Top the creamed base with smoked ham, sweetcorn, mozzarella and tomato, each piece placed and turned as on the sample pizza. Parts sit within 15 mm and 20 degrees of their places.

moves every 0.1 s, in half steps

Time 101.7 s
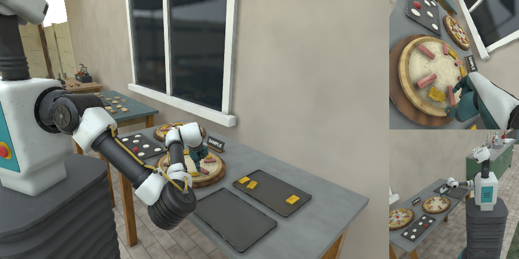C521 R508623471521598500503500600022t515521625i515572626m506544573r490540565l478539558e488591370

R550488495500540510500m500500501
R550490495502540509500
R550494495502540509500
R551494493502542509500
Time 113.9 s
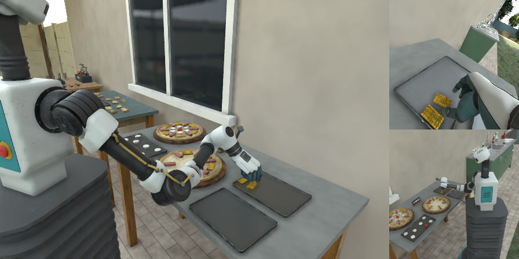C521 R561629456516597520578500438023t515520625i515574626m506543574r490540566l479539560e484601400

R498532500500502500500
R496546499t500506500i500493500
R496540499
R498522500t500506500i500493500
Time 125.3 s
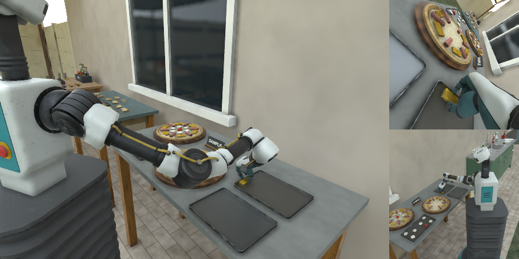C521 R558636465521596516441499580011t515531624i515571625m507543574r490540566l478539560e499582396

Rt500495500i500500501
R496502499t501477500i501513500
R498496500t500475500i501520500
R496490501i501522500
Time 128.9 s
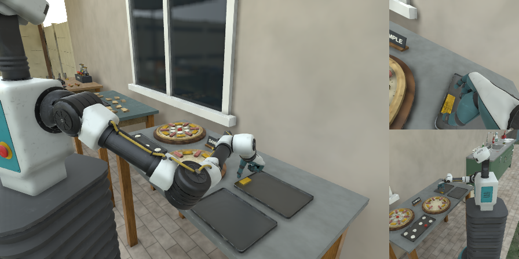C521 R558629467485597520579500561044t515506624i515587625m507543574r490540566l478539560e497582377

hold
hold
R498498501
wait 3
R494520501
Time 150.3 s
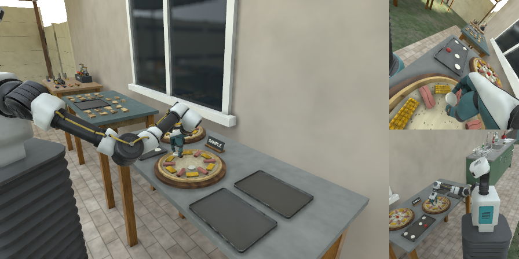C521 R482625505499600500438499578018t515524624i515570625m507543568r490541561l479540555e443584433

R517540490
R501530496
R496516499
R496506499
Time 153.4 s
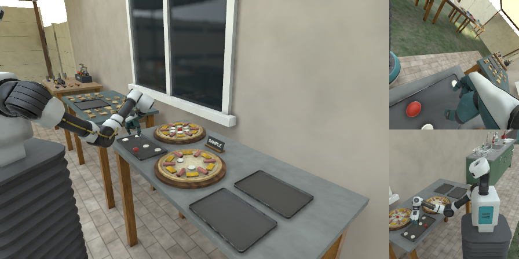C521 R413622563504599510407500537030t515516625i515578626m506543574r490541565l478539559e397593486

R418518561504484499500
R431520550502488499500
R448520537502490499500
R461518528502492499500
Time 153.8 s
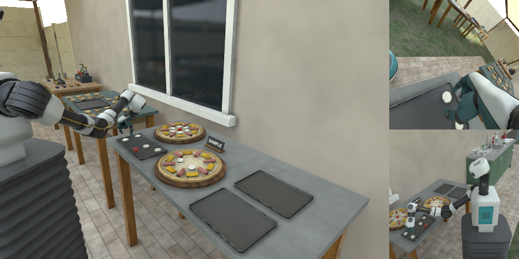C521 R399627574504599511404500528030t515516625i515578626m506543574r490541566l478539559e388587494

R476512517
R486506509
R493500503
hold
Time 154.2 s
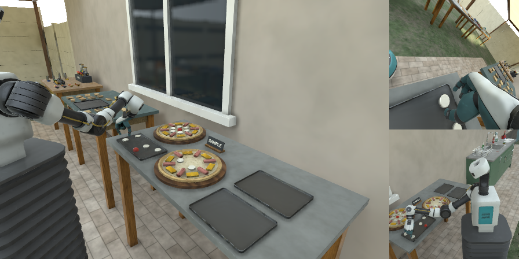C521 R396629577504599512404500527030t515516625i515578626m506543574r490541566l478539559e387585496

hold
hold
R496520499
R498542500t500506500i500494500
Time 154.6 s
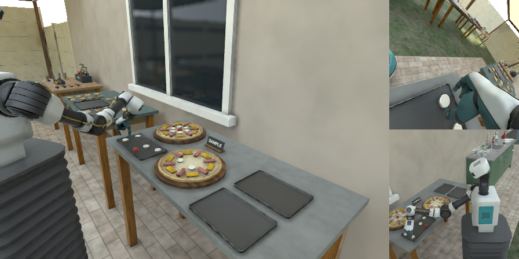C521 R395632577504599512404500527030t515516625i515578626m506543574r490541566l478539559e387585496

R499548498
R499532498502500500500t500506500i500494500
R499514498t500505500i500494500
Rt500505500i500494500
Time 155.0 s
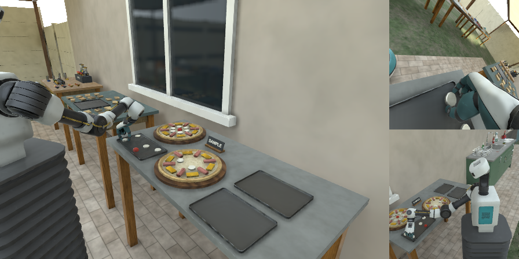C521 R396637577503599513404500527020t515522625i515571626m507543574r490541566l478539559e387585495

Rt500502500i500498500
Rt501504499i501494499m500500499
Rm500500497r500500498l501500498
R499494498t501506499i501492499r500500497
R499480498t500506499m500500497l500500497
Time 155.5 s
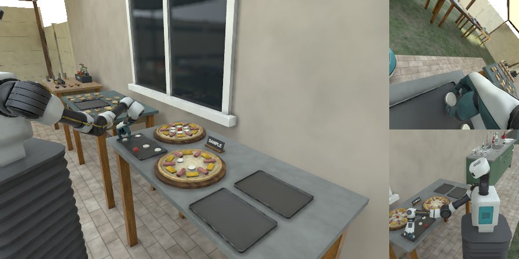C521 R396637577503599513404500527018t515523625i515569626m507543572r490541563l479539557e387585495

R503458495i500494499m500500497r500500497
R513432489500502500500
R537428472500506500500
R566436454500512500500
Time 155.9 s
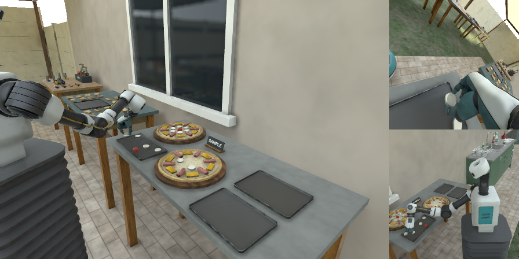C521 R401626573504599513404500529018t515523625i515568626m507543569r491541561l478539556e389587494

R588458440498516500500
R597478436498518500500
R597490434500518500500
R599496435500518500500
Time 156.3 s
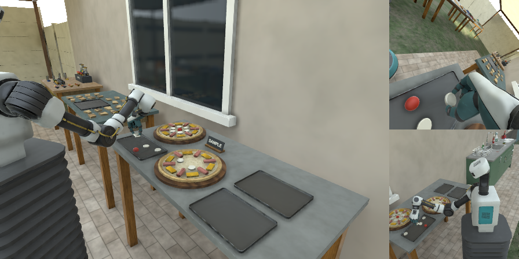C521 R420622561506599513409500541018t515523625i515568626m507543569r491540561l478539556e400594485

R600496433500518500500m500501499r499501499l500501499
R600498433500520500500
R597498434500520500500
R597496434498518500500
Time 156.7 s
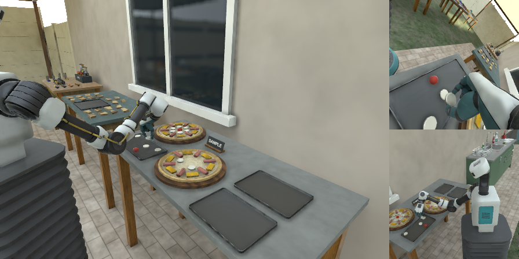C521 R440622548507599512415500552018t515523625i515568626m507544568r490541560l478540555e415597472

R599496435500518500500
R600496433500518500500
R600498433500518500500
R600496433500518500500
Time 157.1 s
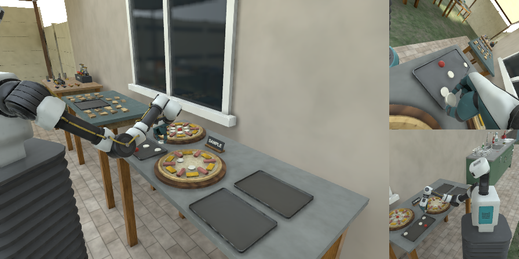C521 R460622534508599510422500562018t515523625i515568626m507544568r490541560l478540555e428594459

R599498435500518500500
R599496435500518500500
R597498434500518500500
R597500434500520498500
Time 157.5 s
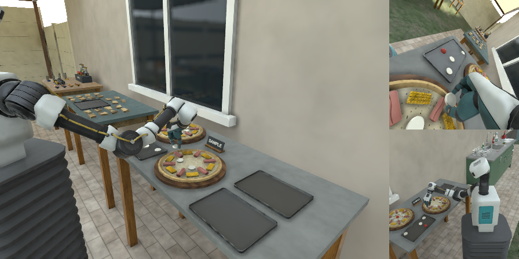C521 R481622521509599509430499572018t515523625i515568626m507544568r490541560l478540555e438587448

R590508441500518498500
R576520448500514498500
R551532465500510500500
R525540481
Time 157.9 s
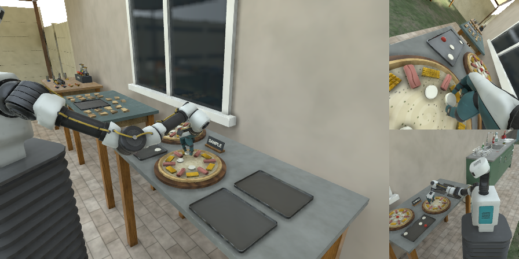C521 R494626512510599509437499578018t515523625i515568626m507544568r490541560l478540555e443582445

R506536493
R497524497
R497510497
hold
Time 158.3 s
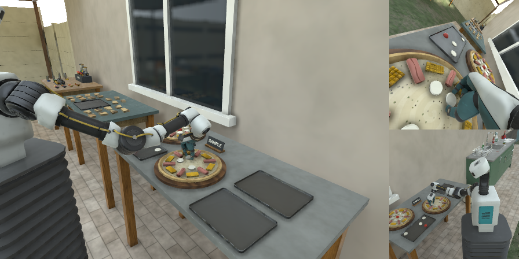C521 R495632512510599509437500578018t515523625i515568626m507544568r490541560l478540555e442582447

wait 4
R494496499
hold
hold
hold
Rt500503499i501497499
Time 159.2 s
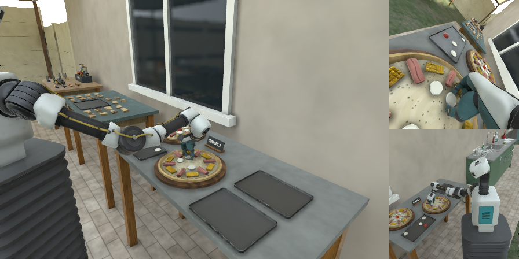C521 R495632512510599508437500578018t515523625i515568626m507544568r490541560l478540555e442583446

Rt499500500i500499500
Rt500498500i500502500
R496492499t500496500i500504500
R494474499t501492500i500510500m500500502r500500501l500500501
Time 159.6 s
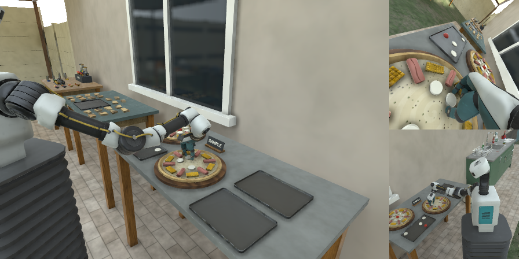C521 R495632512510599508437500578022t514521625i515570626m507544568r490541560l478540555e442583446

R491456504500502500500t500494500m500499503r500499503l501499502
R472446522498508501500t500498500i500504500m500499504r500499504l501499503
R448450546497516503500t500500499i500501500m500500504r500499503l501499503
R425466565497522505500r500500502
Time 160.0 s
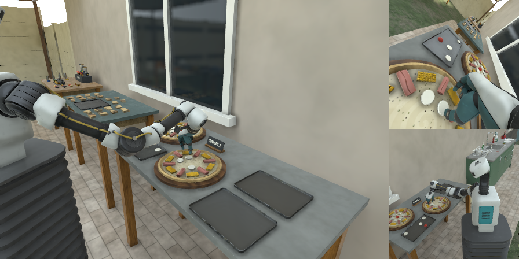C521 R490624516509599507441500581030t515516624i515578626m507543572r490540564l479539558e442584445

R417480575497526505500r500500502
R411490582497528505500l500500501
R411494582496528507500t500500501
R412496580496528507500
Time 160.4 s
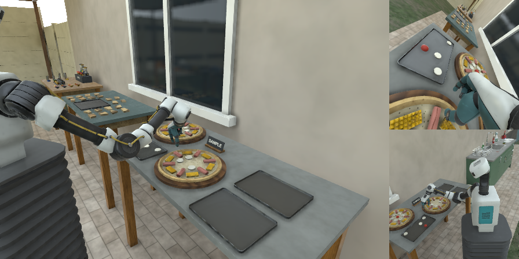C521 R474622532506600503457500590031t515515624i515578626m507544574r490540566l479539559e433592452

R412494580498528508500
R409496582499528506500
R412496580499528506500
R412496580499528506500
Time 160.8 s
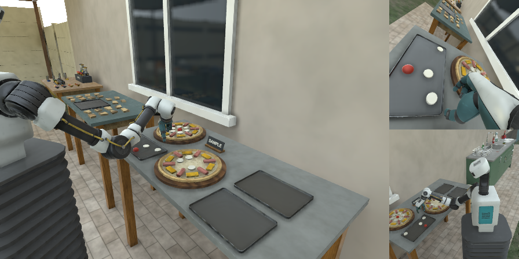C521 R457622548501600500475500597031t515516625i515578626m507544574r490540566l478539560e420598465

R412496580498528508500
R412498580498528508500
R414496581501528506500
R414496579501528506500
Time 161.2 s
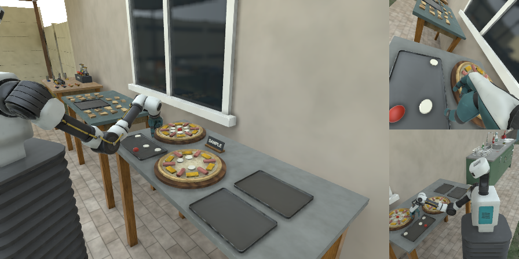C521 R440622564496600500495500600031t515516625i515578626m507544574r490540566l478539560e404598478

R412498578501526506500
R412504578501526506500
R415510577501526506500
R423516568501524506500
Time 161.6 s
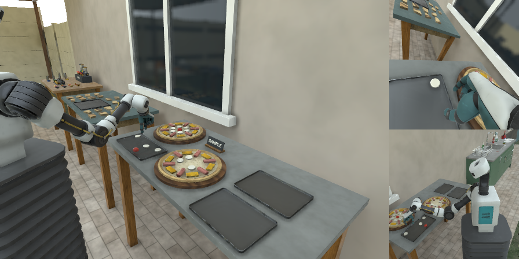C521 R423623580491600501513500599031t515516625i515578626m507544574r490540566l478539560e389594488

R436520557503520505500
R451522542503516503500
R464520531501512502500
R478512517501508502500
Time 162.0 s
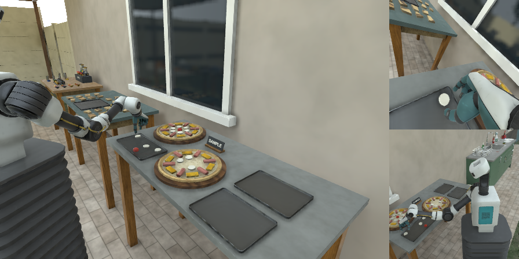C521 R413628590488599503525500597031t515516625i515578626m507544574r490540566l479539560e382590493

R485506511
hold
hold
hold
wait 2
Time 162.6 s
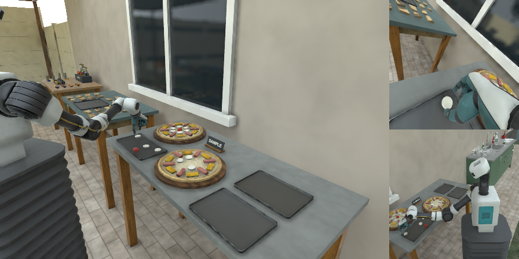C521 R412629592487599504526500597031t515516625i515578626m507544574r490540566l479539560e381589494

hold
R500498498
hold
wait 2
R497518497
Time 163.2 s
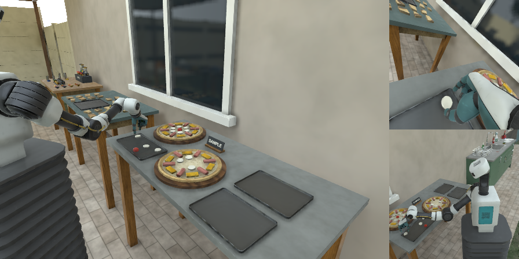C521 R412629592487599504526500597031t515516625i515578626m507544574r490540566l479539560e381589494

R497540497t500505500i500494500
R497548497
R498532500t500505500i500493500
R498514500t500505500i500493500
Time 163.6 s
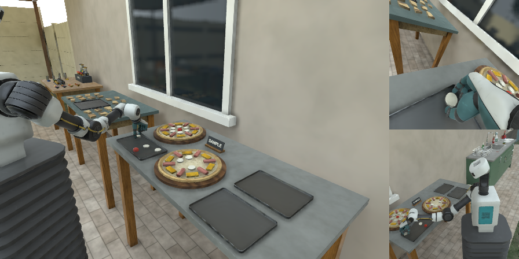C521 R412638592487599504526500597022t515521625i515571626m507544574r490540566l479539560e382590493

Rt500505500i500492500
Rt500502499i500495499
Rt500505499i501494498r500500499l500500499
Rm500500497r500500497l501500498
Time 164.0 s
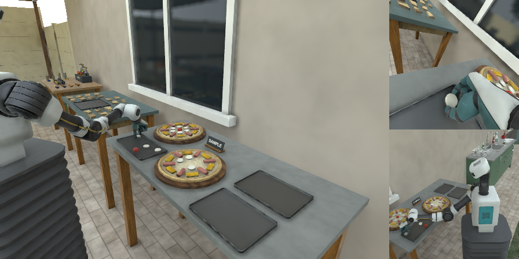C521 R412638592487599504526500597020t515521625i515567625m507544574r490540565l478539559e382590493

R499492498t501506499i501495499l501500497
R499478498t500506499m500500497r500500497
R503456495500502498500m500500497r500501498l500501498
R511432488
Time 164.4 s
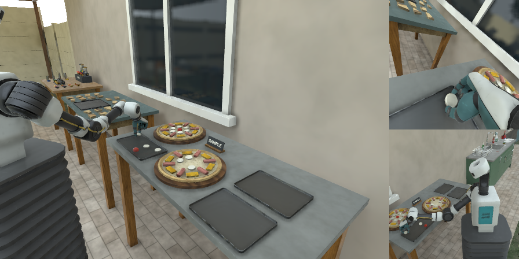C521 R413633591488599504527500596019t515522624i515568626m507544569r490541562l479540556e382590493

R530428470
R555438447
R576458429498502501500
R585476423
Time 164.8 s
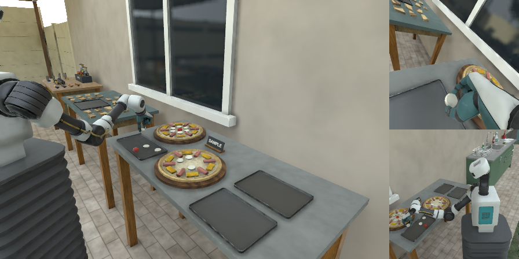C521 R424622580488599504528500596019t515522624i515568626m507544569r490541562l479540556e387594489

R588488422500504500500
R588494422
R588496420500502500500
R586496421498502500500
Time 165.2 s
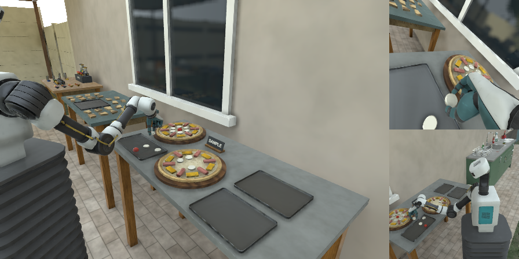C521 R440622567488599504529499596019t515522624i515568626m507544569r490541562l479540556e399600478

R586496421
R586496421500504500500
R588496422
R586498421
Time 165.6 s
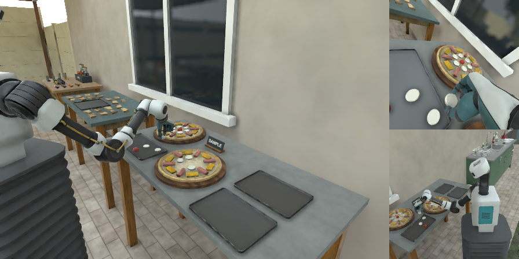C521 R457622551488599504531500595019t515522624i515568626m507544569r490541562l479540556e414602465

R588496420500502500500
R586496419500504500500
R588494422500504500500
R586496421t501506499i500495499r500500499l500500499
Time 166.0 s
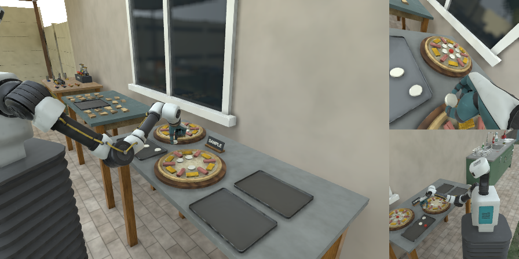C521 R477621534488599504533500594019t515522624i515568626m507544569r490541561l479540556e428598449

R588496422500502500500
R586496421500504500500
R588496422
R586502419500504500500
